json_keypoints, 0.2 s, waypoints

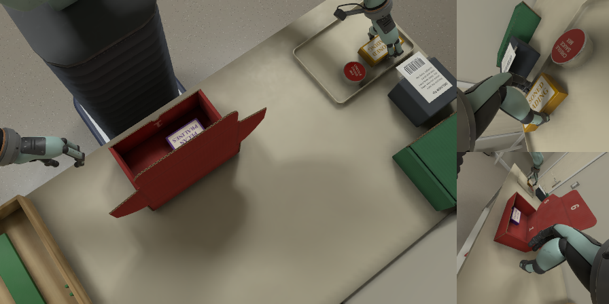R 384 -225 171, 14 0 -99, 46 88 6, 30, tips 12 18 104, 17 61 105, 3 61 105. L 529 558 25, -1 24 -97, -100 -3 0, 52, tips 13 -8 104, 18 -72 105, 3 -73 105. Base. Camera 747 -100 966, -23 18 -96, 59 80 1
{"right": {"points": [366.4, -224.5, 289.6, 372.0, -247.3, 169.3, 395.4, -202.7, 172.5], "thumb": [12.1, 17.9, 104.1], "index": [17.5, 61.0, 105.4], "middle": [3.4, 60.9, 105.2]}, "left": {"points": [529.2, 528.4, 141.2, 492.6, 556.5, 24.7, 564.5, 558.9, 24.9], "thumb": [12.9, -7.9, 104.5], "index": [17.9, -72.0, 105.1], "middle": [3.5, -72.9, 105.0]}, "base": [0.0, 0.0, 0.000]}

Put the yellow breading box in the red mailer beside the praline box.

{"right": {"points": [366.2, -224.6, 289.7, 371.9, -247.3, 169.3, 395.3, -202.8, 172.6], "thumb": [12.3, 17.6, 104.2], "index": [17.8, 61.8, 105.4], "middle": [3.4, 61.2, 105.3]}, "left": {"points": [529.3, 528.4, 141.4, 500.2, 556.7, 24.9, 557.1, 558.6, 25.1], "thumb": [13.0, -16.7, 104.0], "index": [17.9, -65.0, 105.2], "middle": [3.5, -67.8, 105.0]}, "base": [0.2, 0.0, 0.000]}
